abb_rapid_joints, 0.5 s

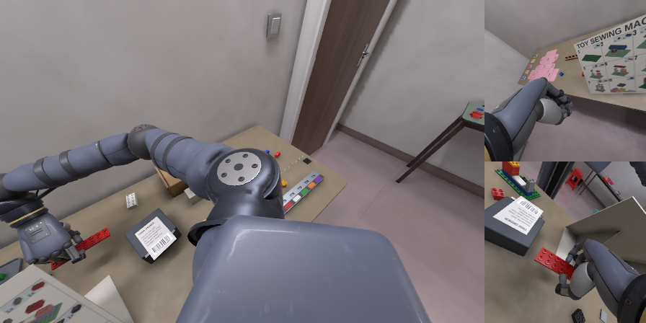R joints 77 33 -82 70 115 -95 -104, 522 -165 107, 1 0 -100, -78 63 -1, 16, tips 17 25 107, 17 67 108, 6 45 63, -10 42 57, -22 42 51. L joints 137 93 -107 132 85 -85 40, 398 359 321, 0 0 -100, -100 0 0, 0, tips 15 -41 124, 23 -50 125, 6 -49 125, -10 -41 60, -22 -40 55. Torso joints 630. Base. Head -83 46. Camera 60 -80 603, 8 -69 -72, -99 -12 0
T_ROB_R: MoveAbsJ [76.7,32.9,-82.4,69.9,114.9,-95.3,-103.8], vmax, fine, tool0;
T_ROB_R: g_MoveTo 15.9;
T_ROB_R: Set_thumb [17.4,24.8,107.2];
T_ROB_R: Set_index [17.3,66.7,107.9];
T_ROB_R: Set_middle [6.2,44.6,63.5];
T_ROB_R: Set_ring [-9.7,42.0,56.6];
T_ROB_R: Set_little [-22.0,41.7,51.2];
T_ROB_L: MoveAbsJ [137.4,93.0,-107.4,132.3,84.8,-85.1,39.7], vmax, fine, tool0;
T_ROB_L: g_MoveTo 0.0;
T_ROB_L: Set_thumb [15.0,-41.2,123.5];
T_ROB_L: Set_index [23.4,-50.0,125.2];
T_ROB_L: Set_middle [5.9,-49.5,124.6];
T_ROB_L: Set_ring [-9.8,-41.1,60.2];
T_ROB_L: Set_little [-21.6,-40.3,54.8];
Set_torso [629.8];
Set_base [0.0,0.0,0.0];
Set_head [-83.1,45.8];

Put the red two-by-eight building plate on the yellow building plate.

T_ROB_R: MoveAbsJ [78.1,48.2,-81.6,97.1,119.0,-95.8,-97.0], vmax, fine, tool0;
T_ROB_R: g_MoveTo 1.3;
T_ROB_R: Set_thumb [18.0,34.9,103.0];
T_ROB_R: Set_index [19.3,56.5,103.5];
T_ROB_R: Set_middle [6.2,45.6,62.6];
T_ROB_R: Set_ring [-10.7,42.8,55.8];
T_ROB_R: Set_little [-21.6,41.6,51.6];
T_ROB_L: Set_thumb [15.1,-43.5,122.7];
T_ROB_L: Set_index [23.4,-48.7,125.0];
T_ROB_L: Set_middle [6.1,-48.5,124.0];
T_ROB_L: Set_ring [-9.9,-41.1,59.5];
T_ROB_L: Set_little [-20.7,-40.2,54.2];
Set_base [-0.1,0.0,0.0];
